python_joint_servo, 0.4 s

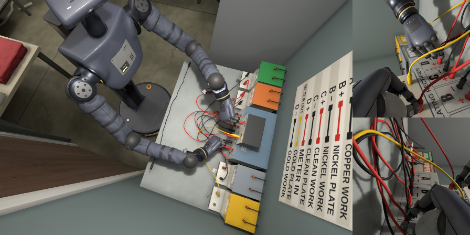R joints 41 17 -24 64 86 -52 -120, 716 -103 62, 78 27 -56, -18 96 21, 0, tips 19 37 125, 18 54 126, 7 44 66, -10 41 58, -22 41 53. L joints 52 12 -42 87 29 -57 -52, 702 12 188, 81 15 -56, -18 98 0, 0, tips 16 -41 123, 17 -50 125, 6 -45 63, -10 -42 56, -22 -42 51. Torso joints 663. Base. Camera 573 -275 975, -17 20 -97, 88 48 -5
right.servo_j([0.714, 0.297, -0.414, 1.109, 1.503, -0.901, -2.096])
right.gripper.move(0.000)
right.move_thumb(0.019, 0.037, 0.125)
right.move_index(0.018, 0.054, 0.126)
right.move_middle(0.007, 0.044, 0.066)
right.move_ring(-0.010, 0.041, 0.058)
right.move_little(-0.022, 0.041, 0.053)
left.servo_j([0.906, 0.217, -0.733, 1.525, 0.513, -0.987, -0.907])
left.gripper.move(0.000)
left.move_thumb(0.016, -0.041, 0.123)
left.move_index(0.017, -0.050, 0.125)
left.move_middle(0.006, -0.045, 0.063)
left.move_ring(-0.010, -0.042, 0.056)
left.move_little(-0.022, -0.042, 0.051)
torso.move(0.663)
base.move(0.000, 0.000, 0.000)

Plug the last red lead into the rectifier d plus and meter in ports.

right.servo_j([0.668, 0.353, -0.409, 1.255, 1.472, -0.895, -1.995])
right.gripper.move(0.012)
right.move_thumb(0.015, 0.028, 0.124)
right.move_index(0.015, 0.067, 0.126)
right.move_middle(0.007, 0.044, 0.073)
right.move_ring(-0.010, 0.040, 0.064)
right.move_little(-0.021, 0.038, 0.058)
left.servo_j([0.887, 0.230, -0.733, 1.636, 0.481, -1.066, -0.849])
left.gripper.move(0.012)
left.move_thumb(0.015, -0.028, 0.124)
left.move_index(0.014, -0.068, 0.125)
left.move_middle(0.006, -0.044, 0.074)
left.move_ring(-0.010, -0.040, 0.066)
left.move_little(-0.022, -0.040, 0.056)
base.move(0.000, 0.000, 0.001)
